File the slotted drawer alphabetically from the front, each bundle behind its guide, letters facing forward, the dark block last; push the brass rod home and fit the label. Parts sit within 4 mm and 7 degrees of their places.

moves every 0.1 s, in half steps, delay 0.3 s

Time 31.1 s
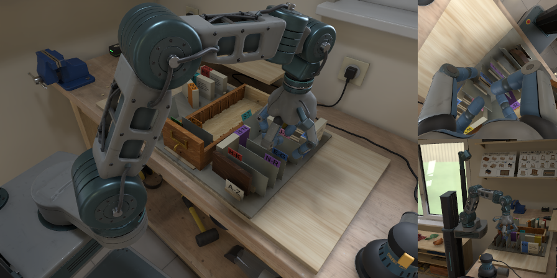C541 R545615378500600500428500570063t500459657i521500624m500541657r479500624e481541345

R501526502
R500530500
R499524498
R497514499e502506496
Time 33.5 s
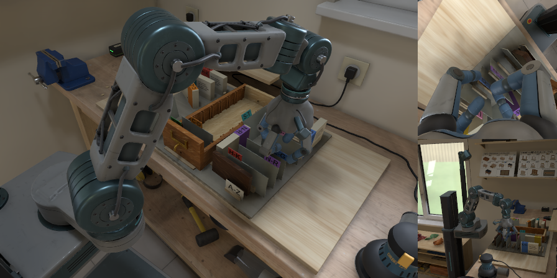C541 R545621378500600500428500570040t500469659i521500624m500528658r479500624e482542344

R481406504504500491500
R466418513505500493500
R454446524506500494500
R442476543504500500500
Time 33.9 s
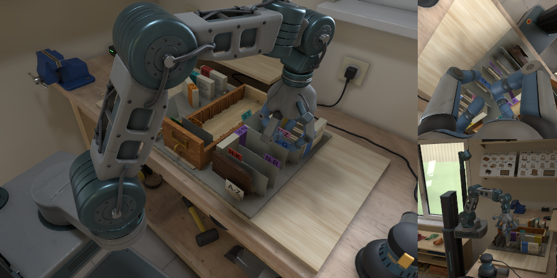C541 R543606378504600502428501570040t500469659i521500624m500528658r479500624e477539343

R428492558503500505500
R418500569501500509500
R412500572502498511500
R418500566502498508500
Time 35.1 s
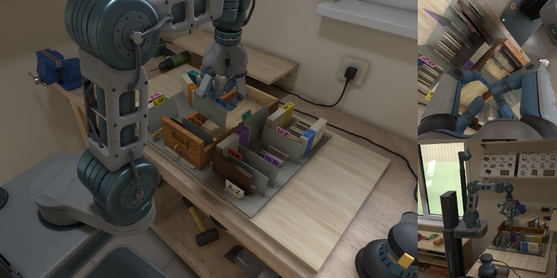C541 R507603407495600505428493569040t500469659i521500624m500528658r479500624e467535347

hold
R502504499
R503510498
R504516495
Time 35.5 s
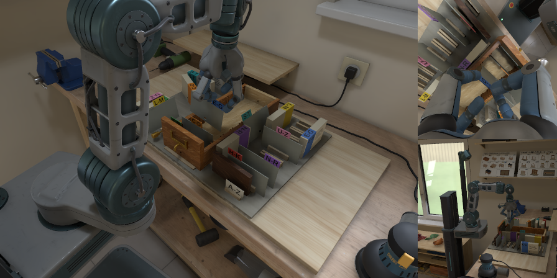C541 R506604407495600505428493569040t500469659i521500624m500528658r479500624e467535347

R506518494
R504520495
R503520498
R499522503499500498500
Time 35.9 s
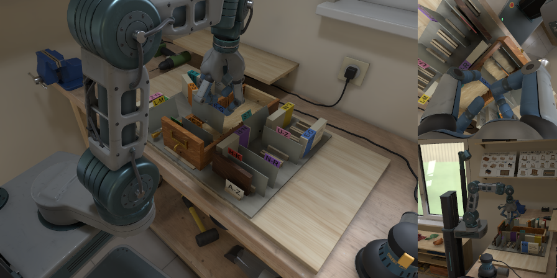C541 R507607406495600505428493569040t500469659i521500624m500528658r479500624e467535347

R497524506496500498500
R493526508495500496500
R495526507497500495500
R497524506497500495500
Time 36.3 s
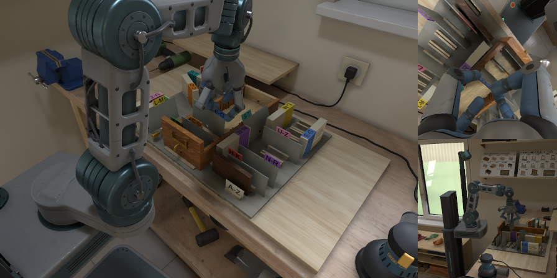C541 R507612407496600504428494569040t500469659i521500624m500528658r479500624e467535348

R496524505495500496500
R496518505
R497512502498500497500
hold
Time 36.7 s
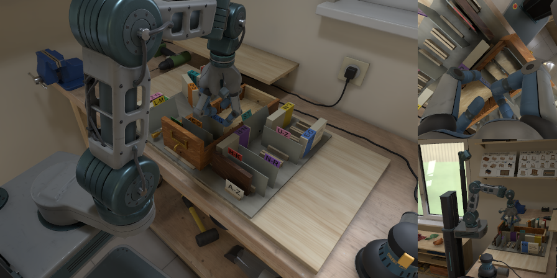C541 R507617408499600501428499570040t500469659i521500624m500528658r479500624e467536350

hold
hold
hold
Rt500486499m500507499
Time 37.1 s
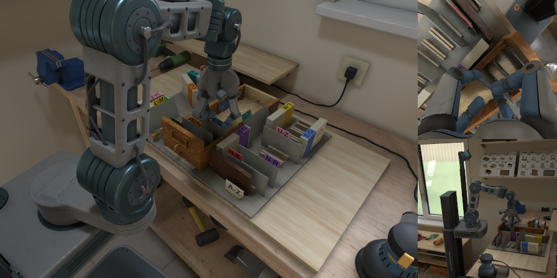C541 R506619408500600500428500570040t500469659i521500624m500528658r479500624e467536351

Rt500489498m500506499
Rt500490497m500506498
Rt500494499m500509500
Rt500498501m500508501
Rt500501501
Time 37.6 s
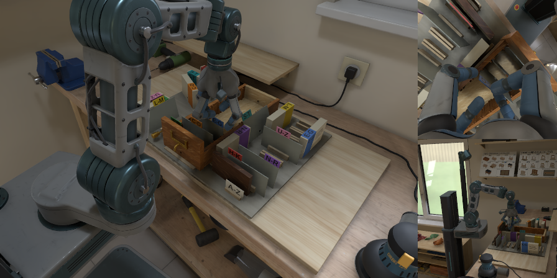C541 R506619408500600500428500570056t500458657i521500624m500533656r479500624e467536351

Rt500503501
hold
hold
R500486500t500501500
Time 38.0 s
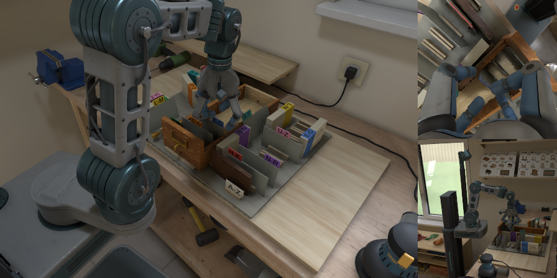C541 R506619408500600500428500570064t500457657i521500624m500541657r479500624e467536351

R500470500
R500464500
R500470500
R500482500
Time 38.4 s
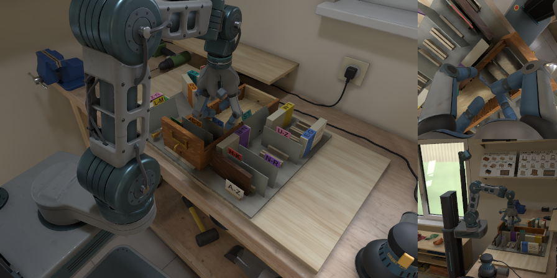C541 R506616408500600500428500570063t500459658i521500624m500541657r479500624e466535350

hold
hold
hold
Rt500512502m500494502
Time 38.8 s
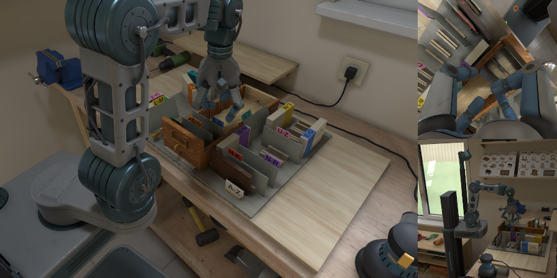C541 R506612408500600500428500570063t500459658i521500624m500541657r479500624e466535349

hold
Rt500513501m500494502
Rt500513498m500492501
Rm500491500
Rm500490499
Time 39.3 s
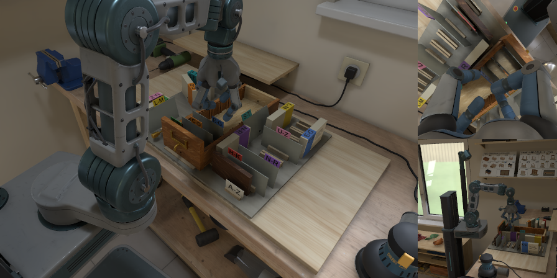C541 R506612408500600500428500570046t500470660i521500624m500536659r479500624e466535350

Rm500489498
hold
hold
R503494494501510502500
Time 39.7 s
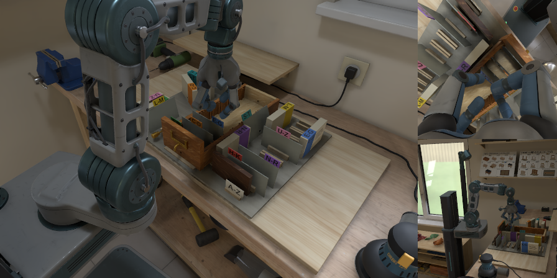C541 R506612408500600500428500570027t500480658i521500624m500525659r479500624e466535350

R507492484501522502500
R514496464500546500500e499504478
R519502449500570500500
R523504436500584500500
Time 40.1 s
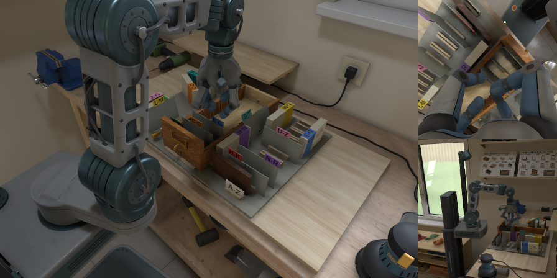C541 R507611407500600500434499575022t500480658i521500624m500521658r479500624e466535348

R528506433498590501500
R528508433498592501500
R527510431500592500500
R525510432499592498500
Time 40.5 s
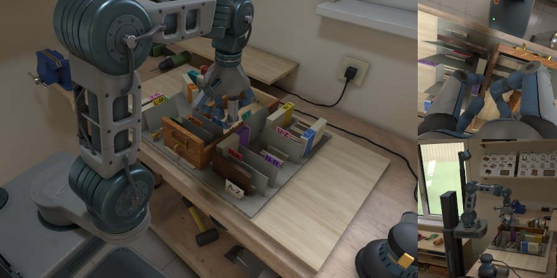C541 R512612394499600500486500599022t500480657i521500624m500521658r479500624e464535342

R524510435499588498500
R521510448498570501500
R514510464498548501500
R507506484500524500500
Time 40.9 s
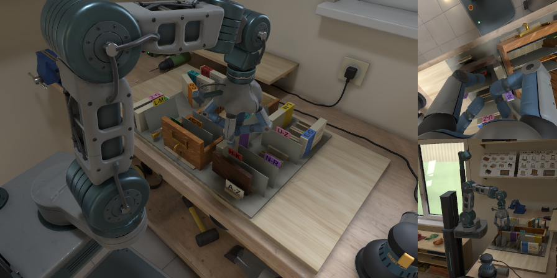C541 R517614380500600500551500586022t500480657i521500624m500521658r479500624e462534336

R501502495
hold
hold
R501512502
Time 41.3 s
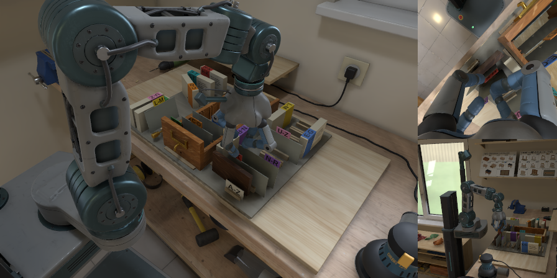C541 R519615375499600500569500572022t500480657i521500624m500521658r479500624e461534335

R501524502
R500528500
R500524500
R500514500
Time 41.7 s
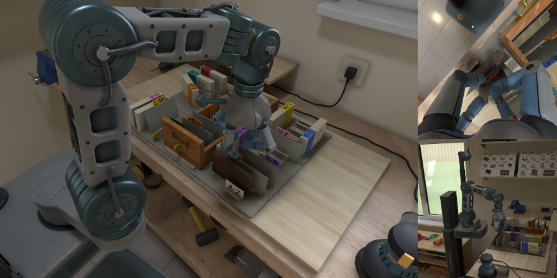C541 R519618375499600500569500572022t500480657i521500624m500521658r479500624e462535335

R500506500
hold
R498500501500502500500
hold
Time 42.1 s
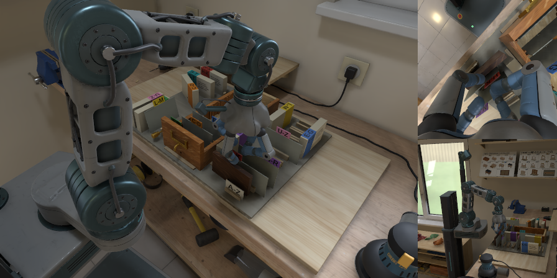C541 R519621375499600500569500572022t500480657i521500624m500521658r479500624e463535336

R500498500
Rt500511499m500494500
hold
Rt500510499m500493500
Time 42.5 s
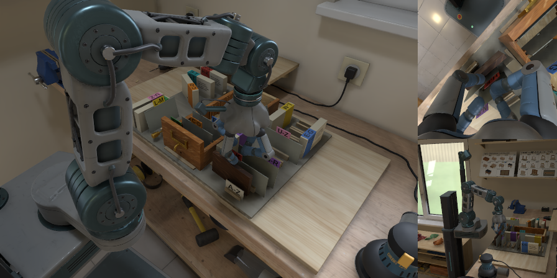C541 R519621375499600500570500572022t500480657i521500624m500521658r479500624e463535336

Rm500492499
Rm500492498
hold
Rt500501500m500495498
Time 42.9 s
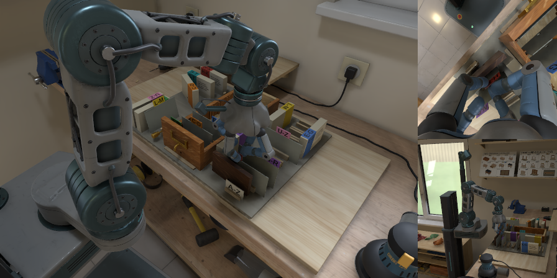C541 R519621375499600500570500572003t500491657i521500624m500513658r479500624e463535336

Rt500502500m500493498
Rt500503500m500492497
Rt500504499m500490496
Rt500505498m500490494
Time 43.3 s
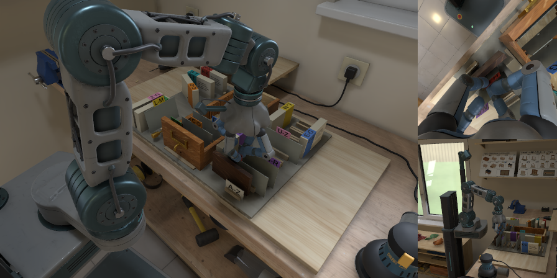C541 R519621375499600500570500572000t500491657i521500624m500509657r479500624e463535336

Rt500505496
hold
R500496500
R500476500
R500448500499500498500
R500418500
R498402504
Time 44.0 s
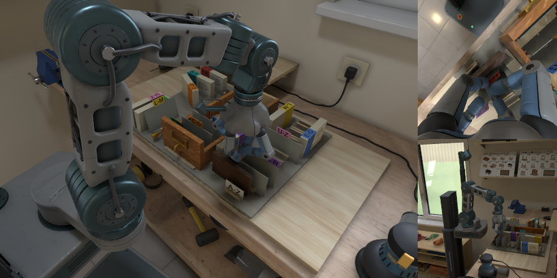C541 R519619375499600500570500572000t500491657i521500624m500508657r479500624e462535336

R491414512504500495500
R479436528506500490500
R468452556506500487500
R459462584505498488500
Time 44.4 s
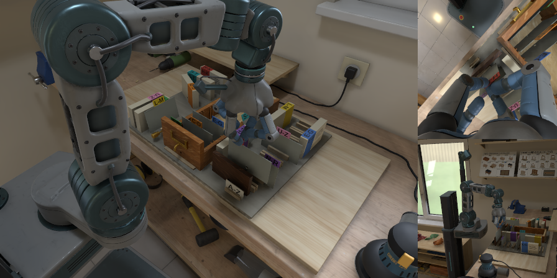C541 R519603375501600500570499572000t500491657i521500624m500508656r479500624e458534334

R458476603505500493500
R460486609505500497500
R465494606
R468500600
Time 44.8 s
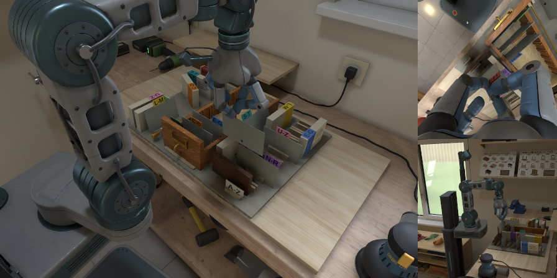C541 R512593389510599505569490572000t500491657i521500624m500508656r479500624e456534336

R475504580499500503500
R483510558
R489528553495500503500
R489546557490500503500e525510562
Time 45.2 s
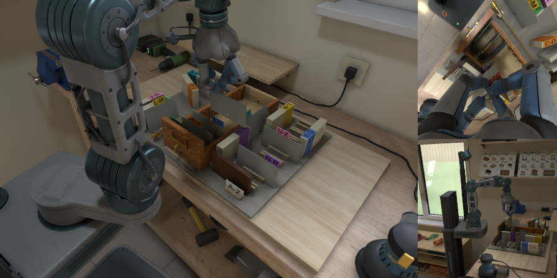C541 R505592411510599506569488572000t500491657i521500624m500508656r479500624e461534348

R491552556487500505500
R494544541489500504500
R498524524493500504500
R499508510498500501500
